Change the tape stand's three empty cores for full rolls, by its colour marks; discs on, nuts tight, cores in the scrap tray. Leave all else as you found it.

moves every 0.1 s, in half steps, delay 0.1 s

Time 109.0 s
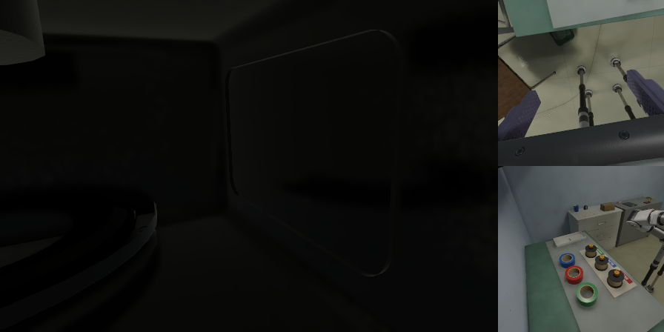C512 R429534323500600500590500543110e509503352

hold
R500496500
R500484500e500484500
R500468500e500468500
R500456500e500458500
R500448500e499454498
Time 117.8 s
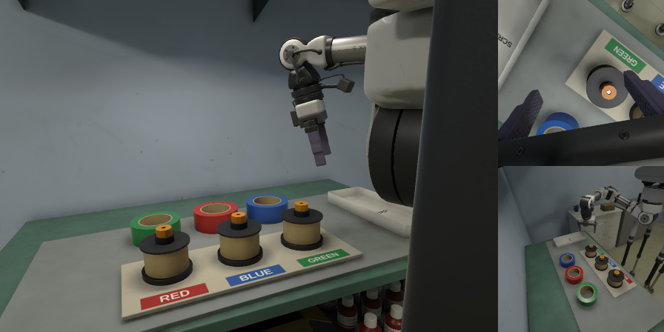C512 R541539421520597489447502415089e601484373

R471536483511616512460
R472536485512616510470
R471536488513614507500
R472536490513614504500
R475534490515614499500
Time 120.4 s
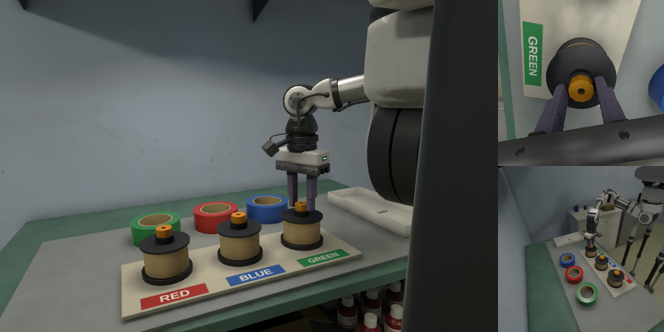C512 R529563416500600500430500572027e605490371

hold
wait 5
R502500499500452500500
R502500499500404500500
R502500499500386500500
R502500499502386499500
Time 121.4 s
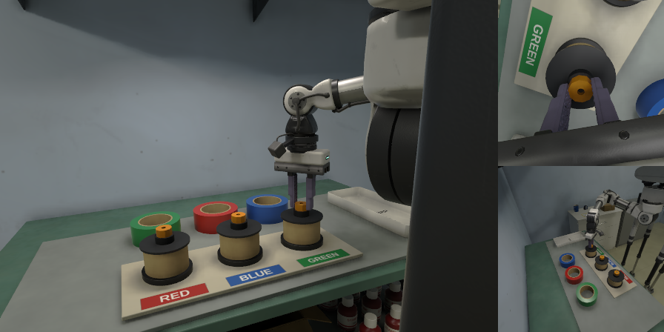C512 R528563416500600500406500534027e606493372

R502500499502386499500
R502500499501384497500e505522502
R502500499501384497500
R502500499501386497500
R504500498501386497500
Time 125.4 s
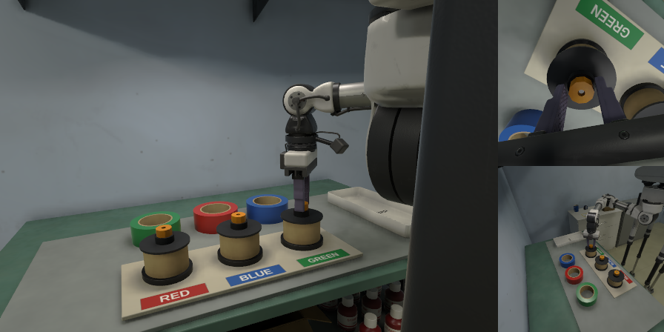C512 R529563416500600500442500419036e607498372

R500500500500612500500
R500500500501612502500
R500500500501612502500e500486496
R500498500500612500500
R500500500498612501500
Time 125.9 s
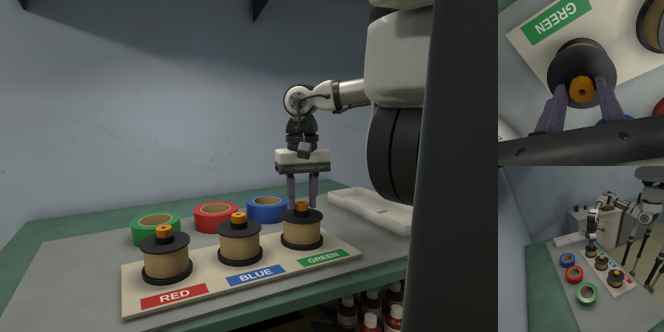C512 R529563416500600500401500511036e606493372

R500500500501612502500
R500500500501612502500
R500500500500612500500
R500500500498612501500e493480499
R500500500500604500464
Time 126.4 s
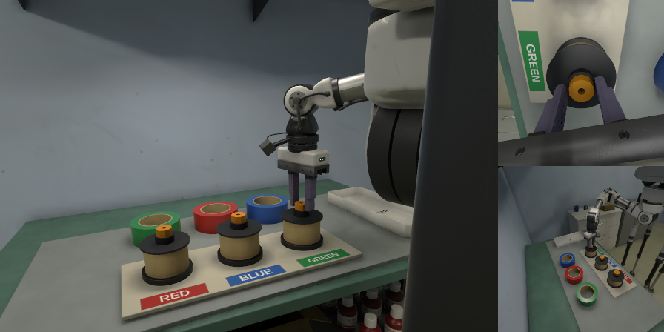C512 R529563416500600500460500592036e604486371

R500500500500566500500
hold
hold
R500500500500500500500
hold
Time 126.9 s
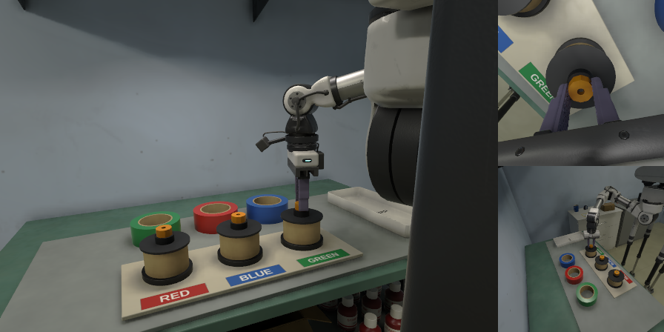C512 R529563416500600500499500600027e603484371

hold
hold
R500500500500454500500
R500500500500406500500
R500500500500388500500
R500500500500388500500e507534505
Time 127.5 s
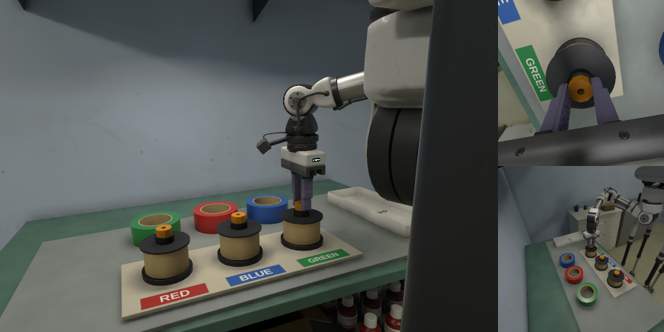C512 R529563416500600500446500584027e605488371

R500500500499388498500
R501500497499388498500
R501500497499388498500
R501500497501388497500
R502500499501388497500
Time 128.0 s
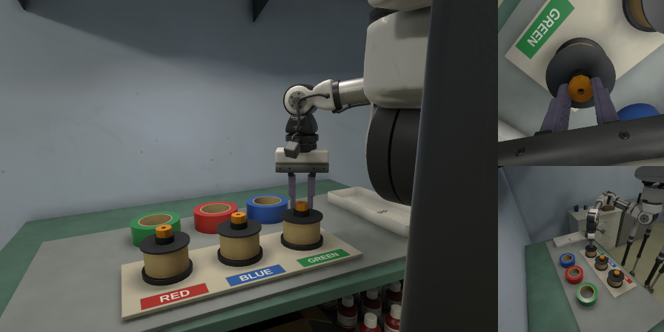C512 R528563416499600500400499495027e606495372

R502500499501388497500
R502500499501388497500
R502500499501388497500
R504500498501388497500e504518500
R504500498501388497500
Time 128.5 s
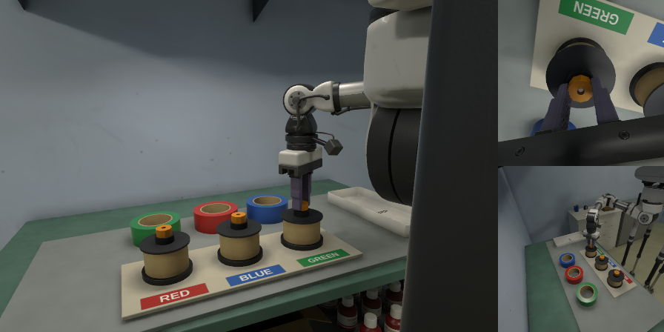C512 R528563416499600499455499411027e607500372

R504500498501388497500
R504500498504388498500
R503500501504386498500
R503500501502386499500
R503498501502388499500
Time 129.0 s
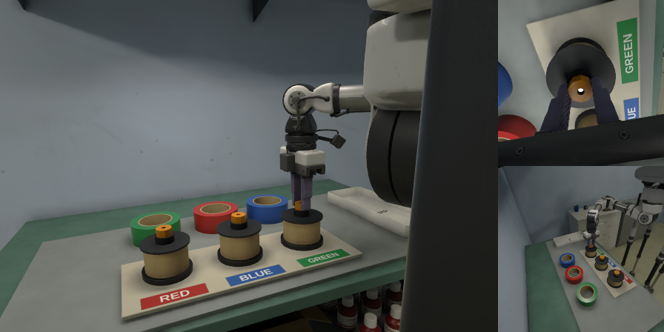C512 R528563416500600499556499417027e607504373

R503498501502388499500
R503498501502388499500
R503498501502388499500
R503498501502388499500
R503498501502388499500
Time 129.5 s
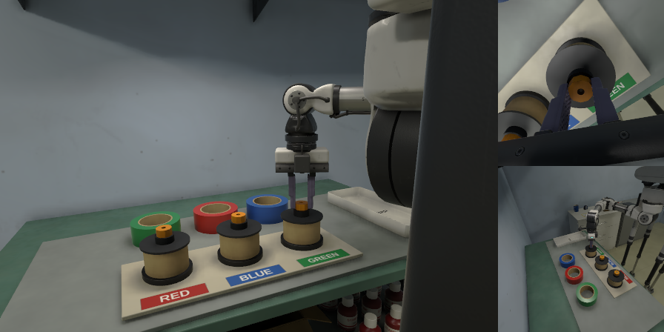C512 R528563416500600499600500507027e607507373

R501498502503388501500
R501498502503396501510
R501498502503434501509
hold
hold
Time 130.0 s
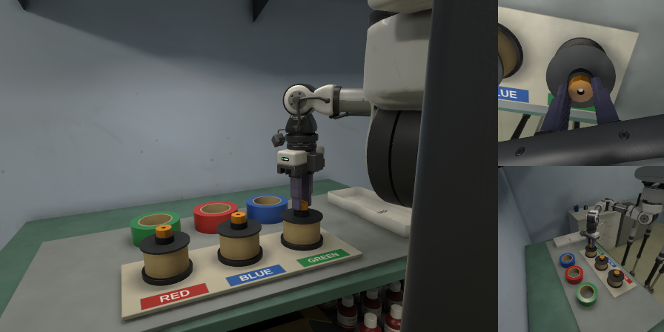C512 R529563416500600499571500571035e607508373

R500500500
hold
R500502500500508500500
R500500500500546500500e502502499
R500500500500588500500
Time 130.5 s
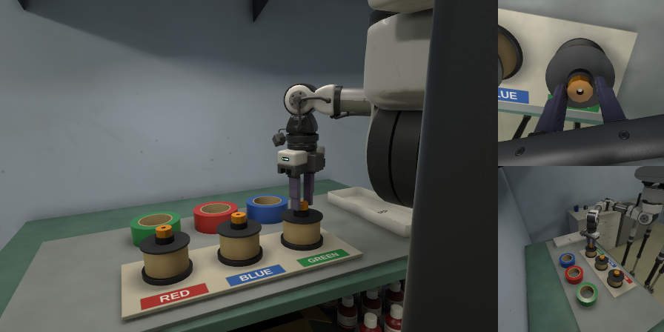C512 R529563416500600500580500560036e607508373

R500500500500608500500
R500500500500612500500
R500500500501612502500
R500500500501612502500e500496500
R500500500501612502500
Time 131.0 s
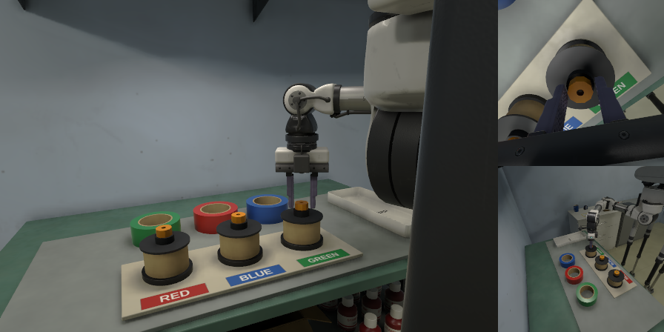C512 R529563416500600500592500461036e607506373

R499500498498612501500
R500500500498612501500
R500500500500614500500
R500500500500614500500
R500500500501612502500
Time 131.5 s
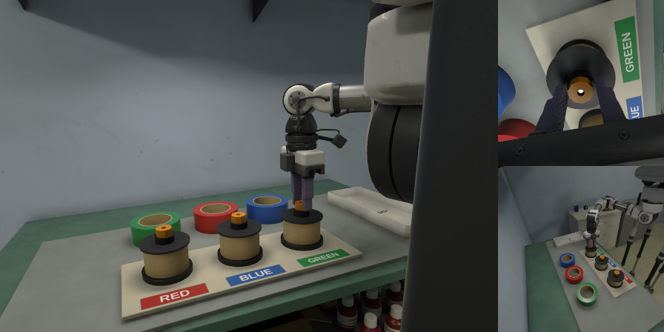C512 R529563416500600499511499401036e607502373

R500500500501612502500
R500500500500612500500
R500500500500612500500
R500500500500612500500
R500500500500612500500
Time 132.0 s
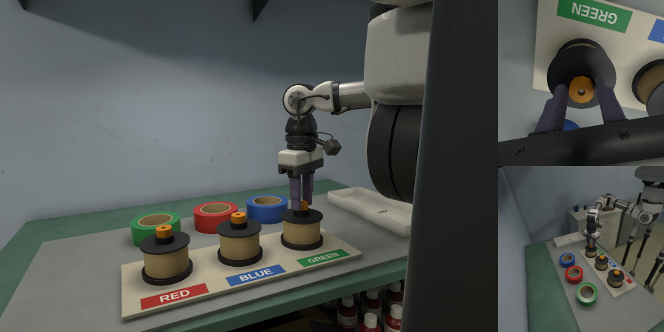C512 R529563416500600499419500441036e606497372

R500498500501612502500
R500500500501612502500
R500500500500612500500
R500500500500612500500e495484498
R500500500500612500500
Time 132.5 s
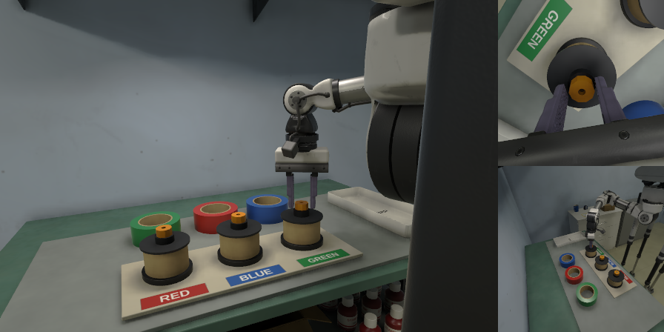C512 R529563416500600500409500542036e605492372

R500500500501612502500
R500498500501612502500
R500500500500612500500
R500500500498604501464
R500500500500566500500
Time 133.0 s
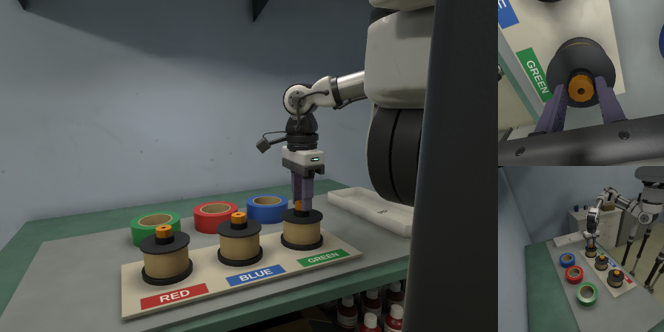C512 R529563416500600500489500599036e604485370

R500500500500524500500
hold
R500500500
hold
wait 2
R500500500500454500500
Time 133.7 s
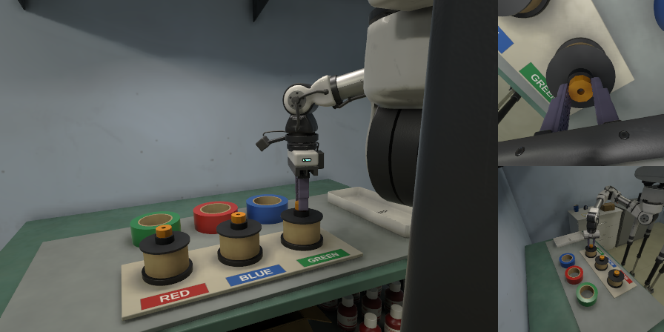C512 R529563416500600500500500600027e603484370

R500500500500406500500e511530503
R500500500500388500500
R500500500500388500500
R500500500499388498500
R501500497499388498500
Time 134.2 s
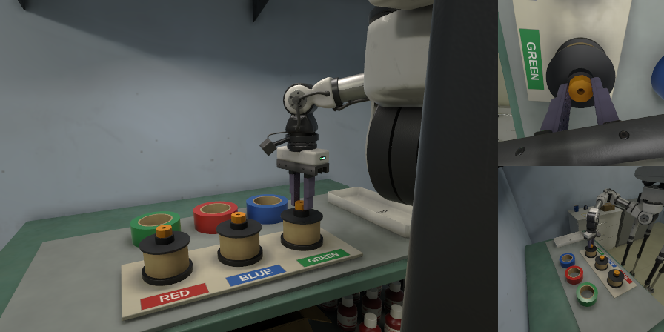C512 R529563416500600500423500564027e605491371

R501500497500388500500
R501500497499388498500
R502500499501388497500e504522503
R502500499501388497500
R502500499501388497500
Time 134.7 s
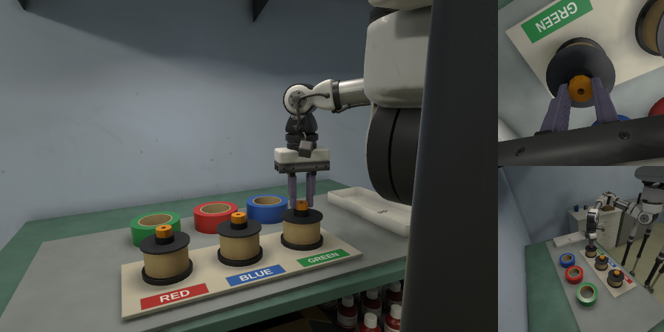C512 R528563416499600500406499465027e606497372

R502500499501388497500
R504500498501386497500
R504500498502386499500
R504500498502388499500
R502500499504388498500
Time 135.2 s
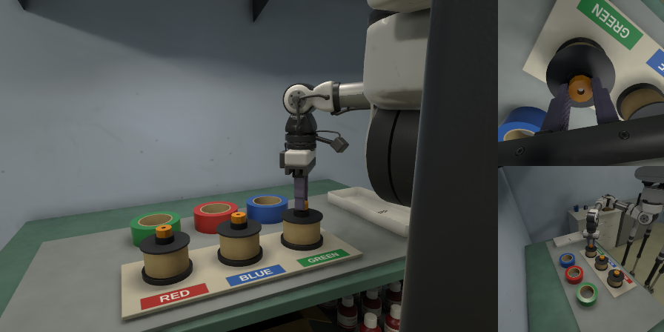C512 R528563416499600499485499401027e607501373

R503500501504388498500e503520501
R503500501502388499500
R503500501502388499500
R503500501502388499500
R503500501502388499500
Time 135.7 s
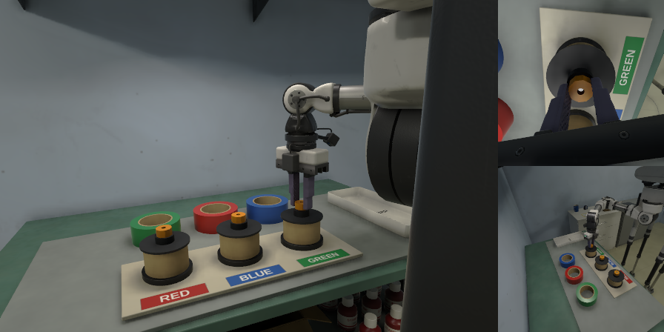C512 R528562416500600499578500438027e607506373

R503500501502388499500
R503500501502388499500
R503500501502388499500
R501500502502388499500
R501500502503394501510
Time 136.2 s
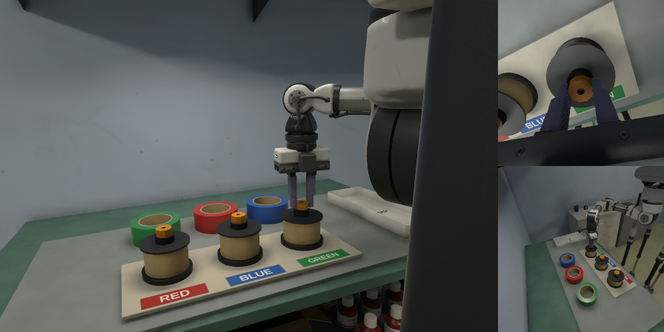C512 R528562416500600499593500537027e607508373

R501500502503434501509
R501500502502476499500
hold
R500500500500508500500
R500500500501548502500e503502496
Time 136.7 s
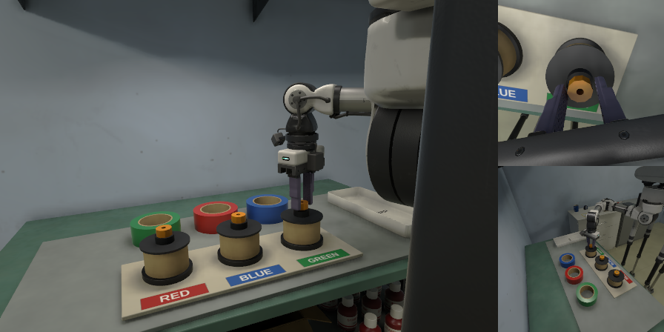C512 R529562416500600500571500570036e607508373

R500500500501590502500
R499498498500608500500
R500498500500612500500
R500500500500612500500e499494503
R500500500501612502500
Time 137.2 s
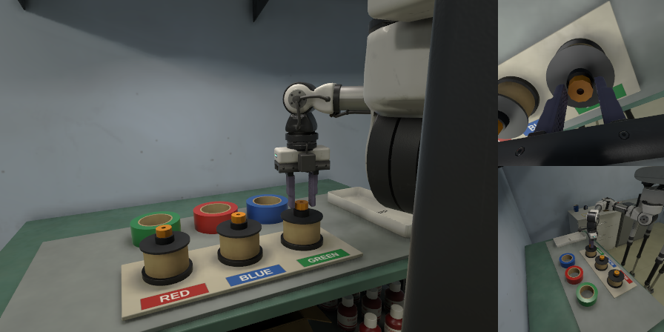C512 R529562416501600500600499491036e607506373

R500502500501612502500
R500502500501612502500
R500500500501612502500
R500500500498614501500
R500500500498614501500
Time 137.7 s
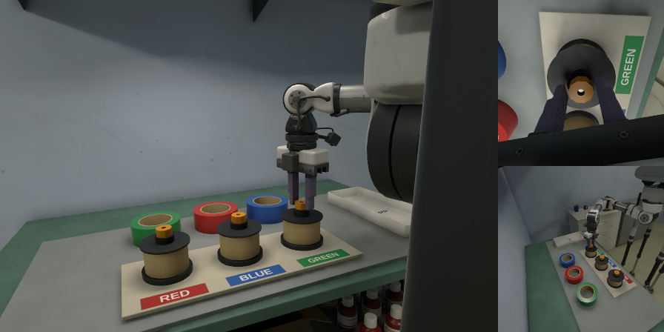C512 R529562416500600500542500409036e607503373

R500500500501612502500
R500498500501612502500
R500498500500612500500
R500500500500612500500
R500502500500612500500
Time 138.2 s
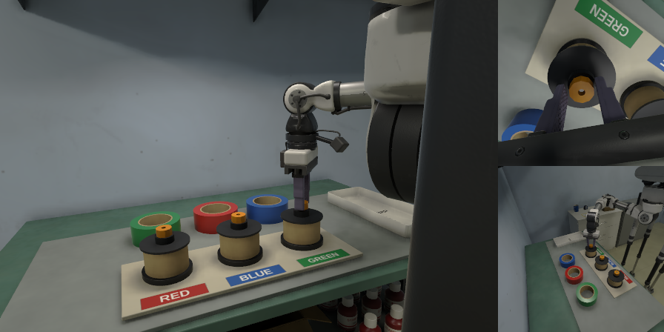C512 R529562416500600500441500419036e606498372

R500500500501612502500
R500498500501612502500
R499500498500612500500
R500500500500612500500
R500500500501612502500
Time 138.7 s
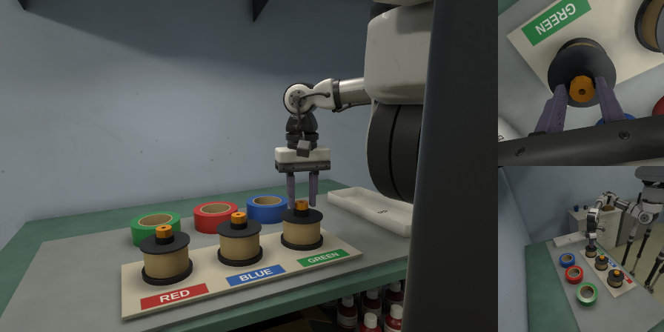C512 R529562416500600500401500512036e606493372

R500500500501612502500e499484494
R500500500498612501500
R500500500498612501500
R500500500500612500500
R500500500500604500464
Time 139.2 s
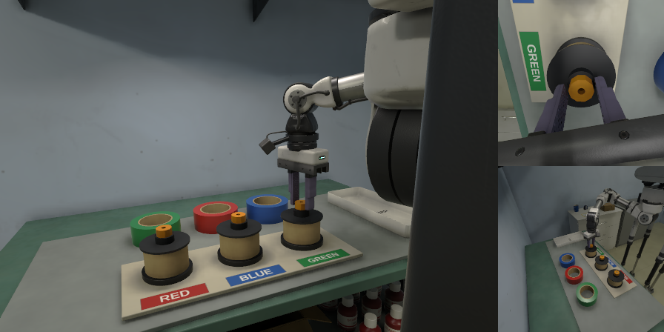C512 R529562416500600500461500592036e604486371

R500500500500566500500
R500500500500524500500
hold
hold
hold
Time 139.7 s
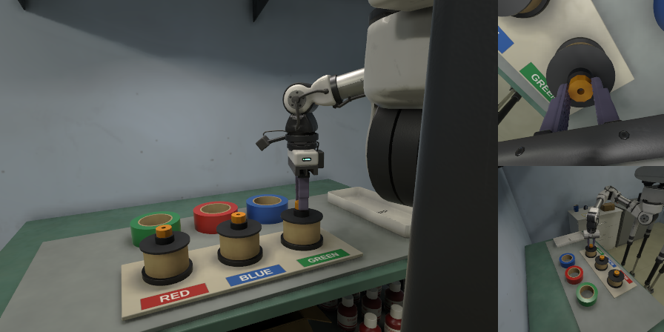C512 R529562416500600500500500600027e603484370

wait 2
R500500500500454500500e508522503
R500500500500406500500
R500500500500388500500
R499500498500388500500
R499500498500388500500
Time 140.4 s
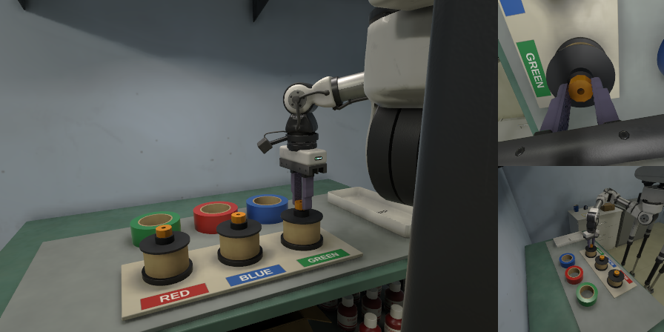C512 R529562416500600500439500579027e605490371

R501500497500388500500
R501500497499388498500
R501500497499386498500
R501500497499386498500
R501498497501388497500
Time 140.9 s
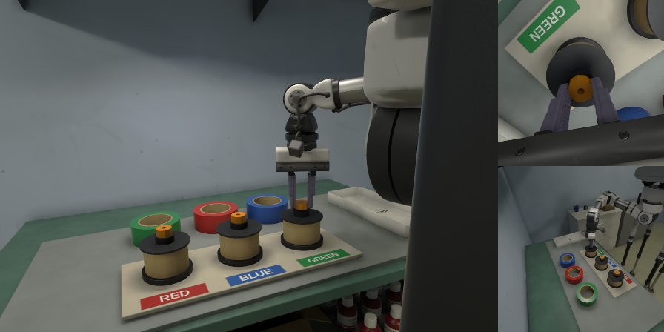C512 R528562416499600500401499485027e606496372

R502498499501388497500e504524503
R504498498501388497500
R504498498501388497500
R504498498501388497500
R504498498502388499500
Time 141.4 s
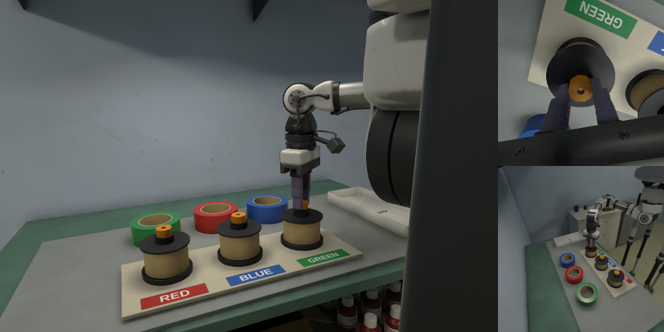C512 R528562416500600499464499407027e607501373

R504498498502388499500
R504498500502388499500
R503498501502388499500
R503498501504388498500
R503498501502386499500
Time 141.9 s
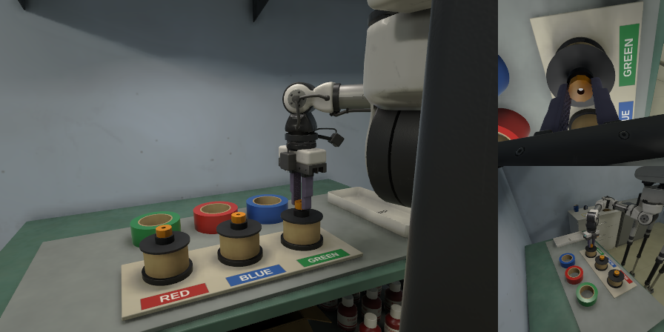C512 R528562416500600499563499423027e607505373

R503498501502386499500
R503498501502388499500
R503498501502388499500
R503498501502388499500
R501498502502388499500
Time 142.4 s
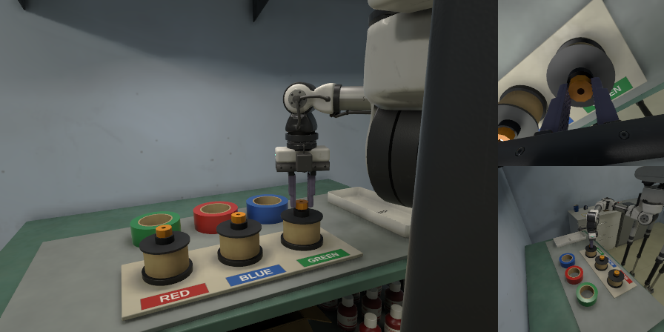C512 R528562416500600500598500518027e607508373

R501498502502396499500
R501498502502434499500
hold
hold
R501498502502500499500
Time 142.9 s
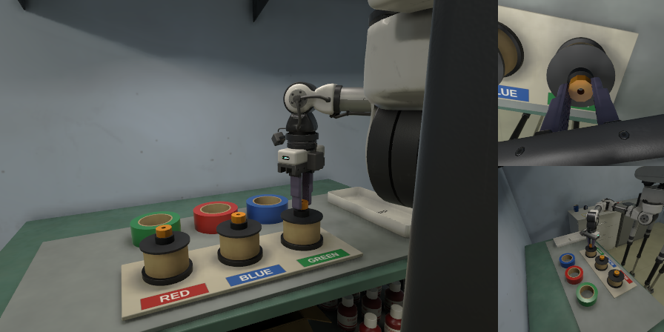C512 R529562416500600499571501571027e607509373

hold
R501498502502500499510
R501498502502500499509
hold
R500500500
R499502498500508500500e502506499
R500500500500548500500e502502499
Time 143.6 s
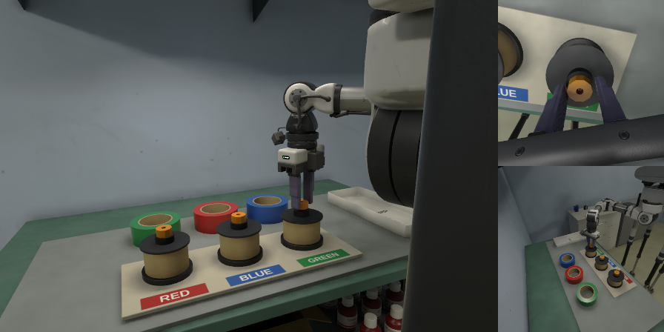C512 R529562416500600500571500570036e607509373

R500500500500590500500
R500500500500610500500
R500500500501614502500
R500500500501614502500
R500500500500614500500e502492499
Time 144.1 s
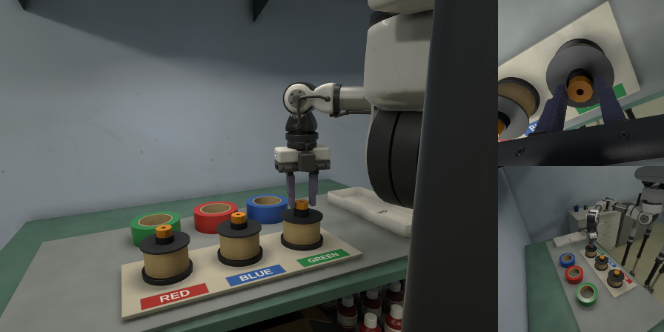C512 R529562416500600501600500490036e607506373

R500500500500614500500
R500500500501614502500
R500500500501614502500
R499500498501614502500
R500500500500612500500
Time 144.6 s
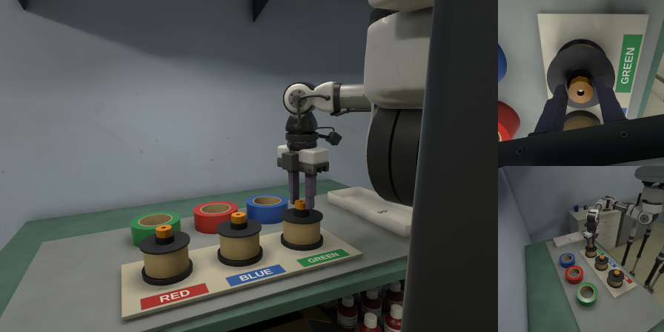C512 R529562416500600500539500408036e607503373

R500500500498612501500
R500500500501614502500
R500500500501614502500e499492498
R500500500501614502500
R500500500500614500500
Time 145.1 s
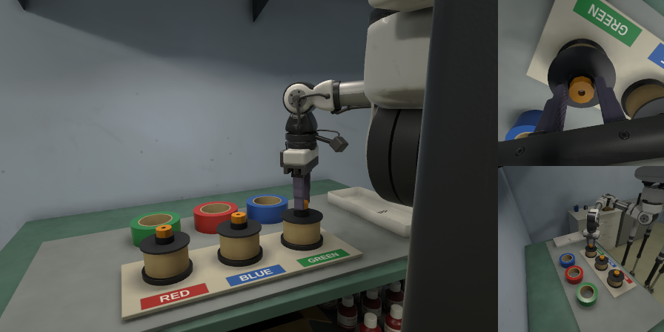C512 R529562416500600500438500421036e607499372

R500500500500614500500
R500500500501614502500
R500500500501614502500
R500498500500614500500
R500500500498614501500
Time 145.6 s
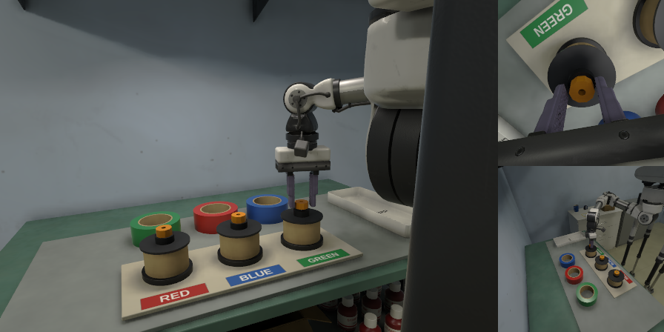C512 R529562416500600500401500517036e606493371

R500500500500606500464
R500500500500566500500
hold
hold
R500500500500500500500
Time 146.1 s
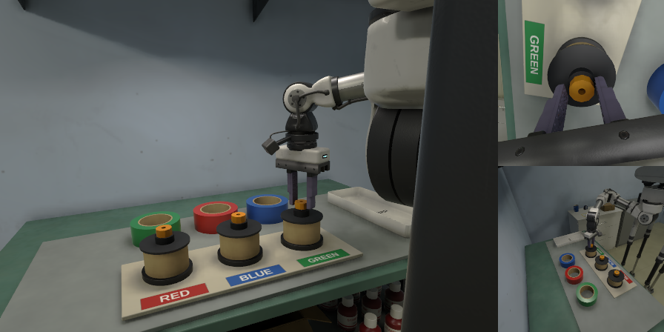C512 R529562416500600500429500571029e605489371

hold
R502500499500492500500
R502500499500450500500e505520502
R502498499500406500500
R502498499500386500500
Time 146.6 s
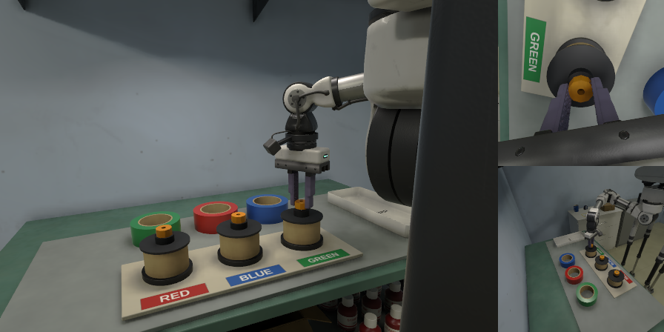C512 R528562416500600500414500551027e606493371

R502498499500382500500
R502498499499382498500
R502498499501380497500
R502498499502380499500
R502498499501382497500
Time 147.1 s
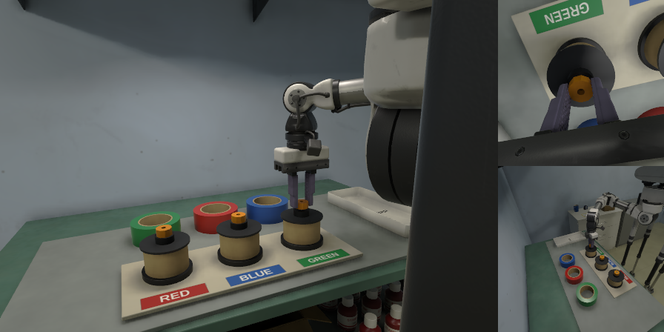C512 R528562416500600500416499446027e607498372

R502498499501382497500
R502498499502382499500e504520500
R502496499502382499500
R502496499502380499500
R502496499502380499500
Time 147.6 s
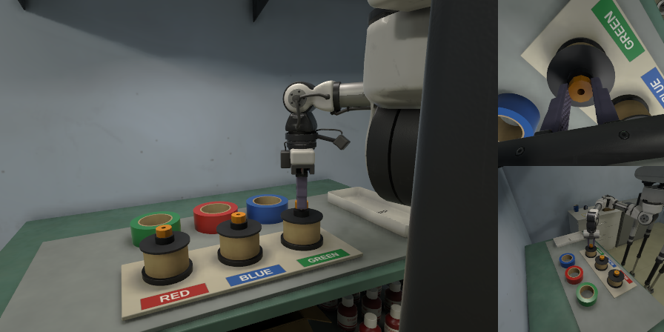C512 R528562416500600499510499401027e607503373

R502496499502382499500
R503496501502382499500
R503496501502382499500
R503496501502382499500
R502496499502382499500e504516498
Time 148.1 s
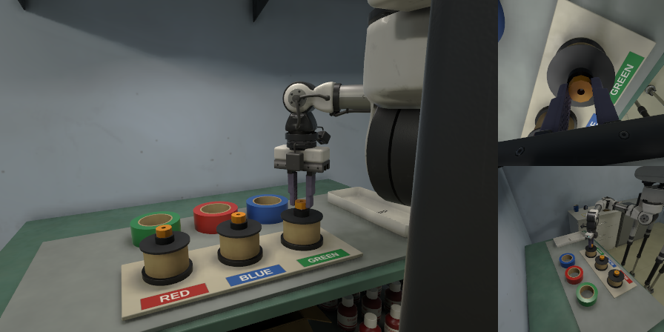C512 R528562416500600499594500465027e607506373

R502496499502382499500
R502496499502390499500
R500496500502430499500
R500500500500474500500
R500500500
